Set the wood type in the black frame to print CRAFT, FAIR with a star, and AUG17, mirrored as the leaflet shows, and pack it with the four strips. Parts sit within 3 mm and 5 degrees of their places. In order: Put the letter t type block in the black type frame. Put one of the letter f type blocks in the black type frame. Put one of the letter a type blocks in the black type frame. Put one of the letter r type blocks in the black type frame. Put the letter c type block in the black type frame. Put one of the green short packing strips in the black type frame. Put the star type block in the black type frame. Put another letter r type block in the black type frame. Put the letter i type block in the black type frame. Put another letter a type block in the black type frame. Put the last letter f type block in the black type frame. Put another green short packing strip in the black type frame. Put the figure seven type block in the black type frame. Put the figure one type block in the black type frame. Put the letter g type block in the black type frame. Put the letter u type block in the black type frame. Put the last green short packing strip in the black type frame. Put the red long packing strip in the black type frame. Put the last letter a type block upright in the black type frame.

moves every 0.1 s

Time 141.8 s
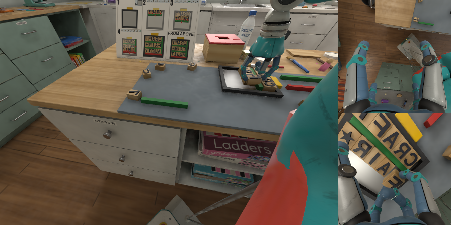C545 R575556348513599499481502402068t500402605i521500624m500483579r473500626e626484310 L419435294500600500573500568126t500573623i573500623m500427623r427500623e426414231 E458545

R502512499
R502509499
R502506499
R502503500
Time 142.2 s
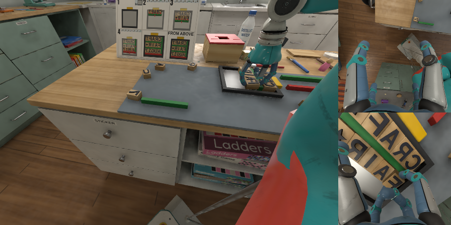C545 R575560348513599499481502402068t500402605i521500624m500483579r473500626e626487309 L419435294500600500573500568126t500573623i573500623m500427623r427500623e426414231 E458545

hold
R501499501
R501499502
hold
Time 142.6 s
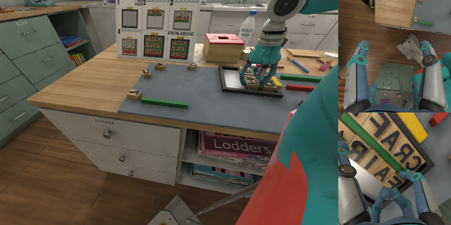C545 R576560349513599499481502402068t500402605i521500624m500483579r472500626e626487309 L419435294500600500573500568126t500573623i573500623m500427623r427500623e426414231 E458545

hold
hold
Ri507500500r495500500
Ri511500500r492500500
Ri511500499r490500500
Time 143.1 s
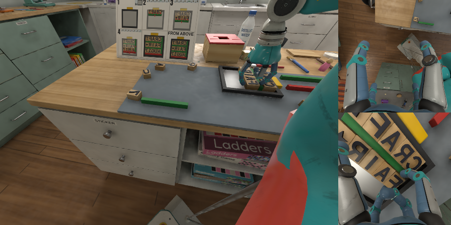C545 R576560349513599499481502402068t500402605i527500624m500483579r468500626e626487309 L419435295500600500573500568126t500573623i573500623m500427623r427500623e426414231 E458545

Rr495500500
Ri500500499r500500499
Ri496500501r503500499
Ri492500502r503500499
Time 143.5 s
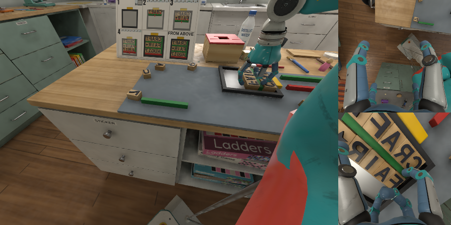C545 R576560349513599499481502402068t500402605i528500623m500483579r466500625e626487309 L419435294500600500573500568126t500573623i573500623m500427623r427500623e426414231 E458545

Ri496500501r502500499
Ri499500500r501500499
Ri501500498
Ri501500499
hold
Rr499500499
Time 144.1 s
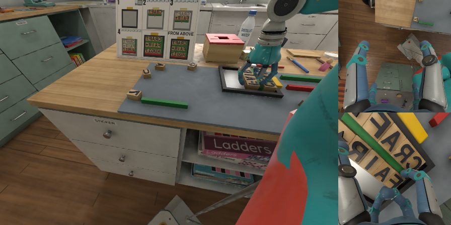C545 R576560349513599499481502402068t500402605i526500623m500483579r468500624e626487309 L419435294500600500573500568126t500573623i573500623m500427623r427500623e426414231 E458545

R500495500
R501491500500501500500
R506487501500504500500
R512485502500509501500
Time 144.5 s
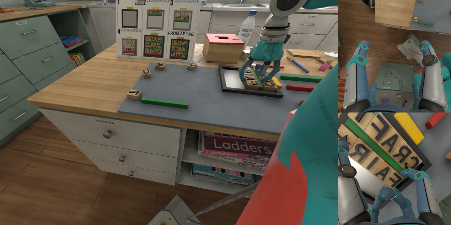C545 R577557349513599499479502402068t500402605i526500623m500483579r467500623e627485309 L419435294500600500573500568126t500573623i573500623m500427623r427500623e426414231 E458545

R526489506500519502500
R539495510500529502500
R548499512501536503500
R553499513502540503500
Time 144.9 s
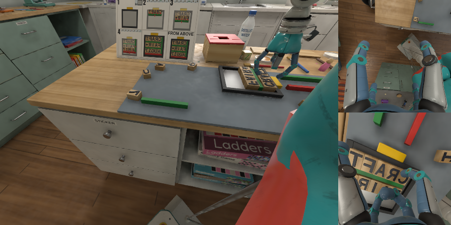C545 R592554353508600495442501419068t500402605i526500623m500483579r467500623e632484300 L419435295500600500573500568126t500573623i573500623m500427623r427500623e426414231 E458545

R554499514502541502500
R554499514502540501500
R554500513503540501500
R553500512503540501500
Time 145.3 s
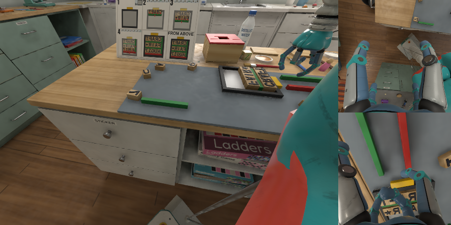C545 R616554360501600496405500469068t500402605i526500623m500483579r467500623e634487293 L419435295500600500573500568126t500573623i573500623m500427623r427500623e426414231 E458545

R547499511503536500500
R540500510503530500500
R527500507502520500500
R513500504501510499500
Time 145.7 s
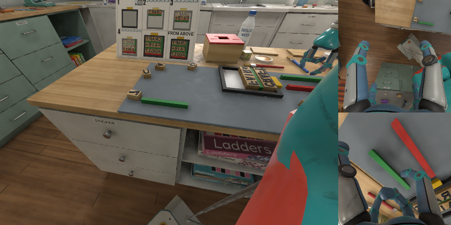C545 R633555364499600500401499514068t500402605i526500623m500483579r467500623e634489292 L419435294500600500573500568126t500573623i573500623m500427623r427500623e426414231 E458545

R505499501
R501499500500501500500
hold
hold
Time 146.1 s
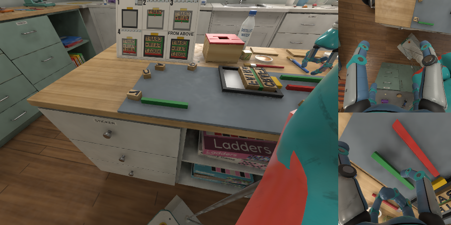C545 R634555364500600500402500518068t500402605i526500623m500483579r467500623e634489293 L419435294500600500573500568126t500573623i573500623m500427623r427500623e426414231 E458545

hold
R499500498
R498502497500500499500
R498507497
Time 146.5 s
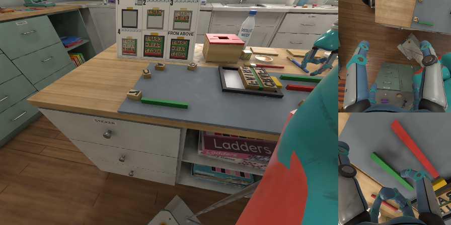C545 R634556364501600500402501517068t500402605i526500623m500483579r467500623e634489292 L419435294500600500573500568126t500573623i573500623m500427623r427500623e426414231 E458545

R498512497500500499500
R499514498
R499514499e497510500
R500509500e497510500
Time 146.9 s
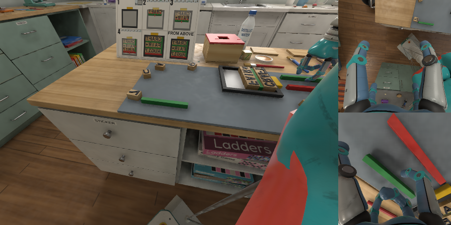C545 R633562363501600500402501517068t500402605i526500623m500483579r467500623e633492292 L419435294500600500573500568126t500573623i573500623m500427623r427500623e426414231 E458545

R500504500e498505500
hold
hold
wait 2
Ri491500501r509500502
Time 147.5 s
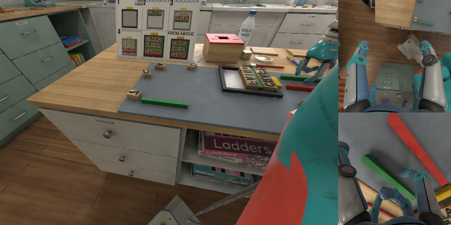C545 R633563363501600500402501517068t500402605i526500623m500483579r467500623e633494292 L419435294500600500573500568126t500573623i573500623m500427623r427500623e426414231 E458545

hold
Ri491500501r509500502
Ri489500499r511500500
Ri488500498r512500499
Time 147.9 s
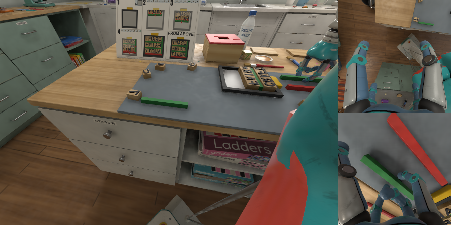C545 R633563363501600500402501517068t500402605i517500624m500483579r476500625e633494292 L419435294500600500573500568126t500573623i573500623m500427623r427500623e426414231 E458545

Ri487500497r512500498
Ri491500497
Ri493500497r506500498
Ri490500495r508500497
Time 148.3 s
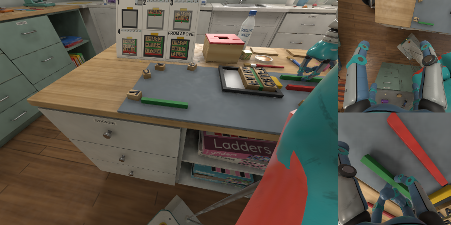C545 R633563363501600500402501517068t500402605i508500623m500483579r484500625e633493292 L419435294500600500573500568126t500573623i573500623m500427623r427500623e426414231 E458545

Ri487500493
Ri484500491
Ri483500490
Ri483500489
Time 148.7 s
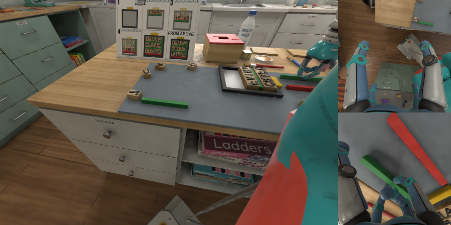C545 R633563363501600500402501517068t500402605i504500621m500483579r482500626e633493292 L419435294500600500573500568126t500573623i573500623m500427623r427500623e426414231 E458545

R501495500i484500488
R501489500
R500480499
R499474499500499500500
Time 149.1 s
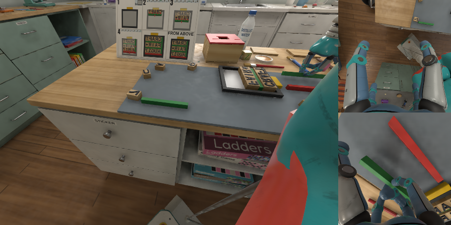C545 R633558363501600500402501517068t500402605i500500619m500483579r478500627e634491292 L419435294500600500573500568126t500573623i573500623m500427623r427500623e426414231 E458545

R493479500500495500500
R484488500500489500500
R469494501500479500500
R454498501500470500500
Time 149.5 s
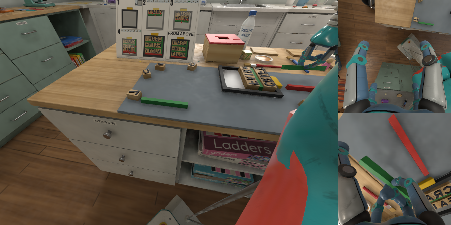C545 R625552363501600500400501499068t500402605i500500619m500483579r478500627e635487292 L419435294500600500573500568126t500573623i573500623m500427623r427500623e426414231 E458545

R445499501500464500500
R442499501500461500500
R441499502500461500500
R441498502500461501500
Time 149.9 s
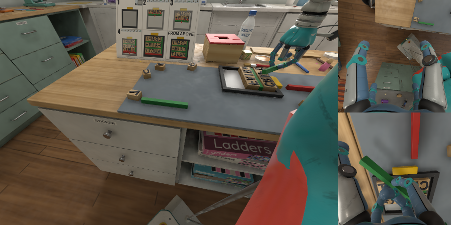C545 R600552364502600501417502445068t500402605i500500619m500483579r478500627e632486300 L419435294500600500573500568126t500573623i573500623m500427623r427500623e426414231 E458545

R441498501500461501500
R442500500500461500500e482502529
R447502501500464500500e480506528
R454504501500469500500e479509525
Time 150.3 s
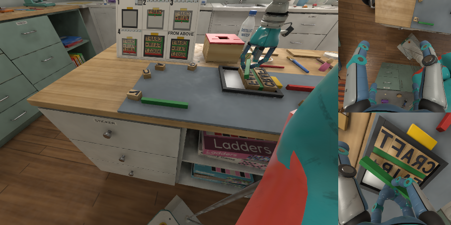C545 R575553364502600501461502408068t500402605i500500619m500483579r478500627e624487313 L419435294500600500573500568126t500573623i573500623m500427623r427500623e426414231 E458545

R469504501500479500500
R484502500500490501500
R494500499500496501500
R499499499
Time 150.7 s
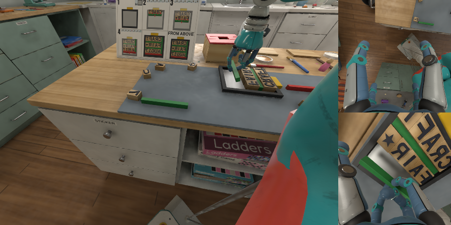C545 R566554363502600501481502402068t500402605i500500619m500483579r478500627e619489315 L418434294500600500574500567126t500573623i573500623m500427623r427500623e424414230 E458545

hold
hold
hold
R501499500500501502500
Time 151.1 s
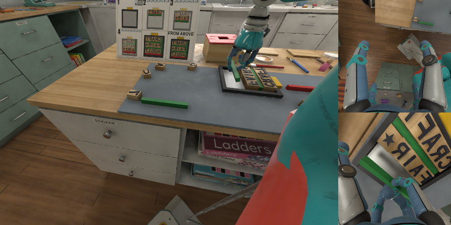C545 R566554363501600501481501402068t500402605i500500619m500483579r478500627e619489315 L418434294500600500574500567126t500573623i573500623m500427623r427500623e424414230 E458545

R502499500501501504500
R503500500502500507500
R504502499501500508500
R503506499501500505500
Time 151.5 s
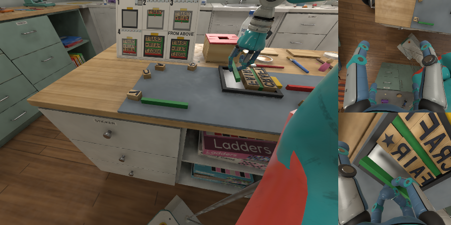C545 R567555363492600503480501402068t500402605i500500619m500483579r478500627e622490311 L418434294500600500574500567126t500573623i573500623m500427623r427500623e424414230 E458545

R501510500501500503500
R500512500
R501512499
R501508501
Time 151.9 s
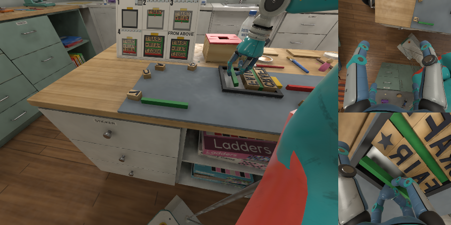C545 R567560363490599503480501402068t500402605i500500619m500483579r478500627e622493310 L418434294500600500574500567126t500573623i573500623m500427623r427500623e424414230 E458545

R500504502
R500501502
R501499501
hold
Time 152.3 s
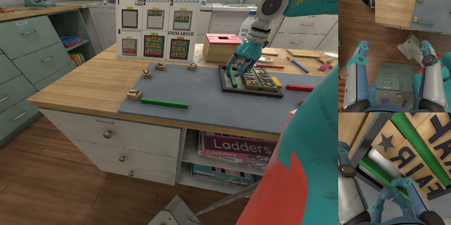C545 R567562364490599503480501402068t500402605i500500618m500483579r478500627e621494310 L418434294500600500574500567126t500573623i573500623m500427623r427500623e424414230 E458545

hold
Ri512500503r491500500
Ri510500502r488500500
Ri510500502r488500500
Ri513500503r494500500
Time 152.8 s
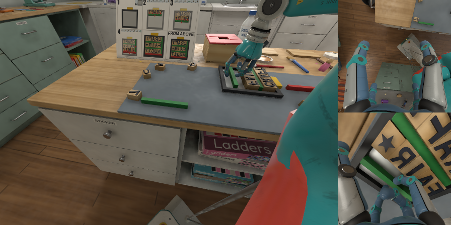C545 R567562364490599504480501402068t500402605i505500619m500483579r469500627e621494310 L418434294500600500574500567126t500573623i573500623m500427623r427500623e424414230 E458545

Ri516500505r502500500
Ri519500507r505500500
Ri520500507
R503501499i520500507r503500500
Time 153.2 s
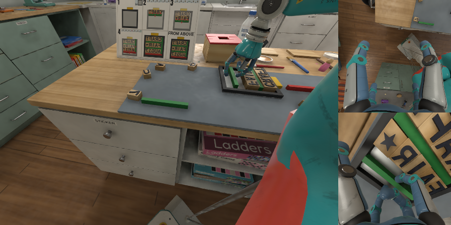C545 R566561364490599504480502402068t500402605i511500621m500483579r471500627e621493310 L418435294500600500574500567126t500573623i573500623m500427623r427500623e425414230 E458545

Ri521500506
Ri521500506
Ri521500506
hold
Ri520500505
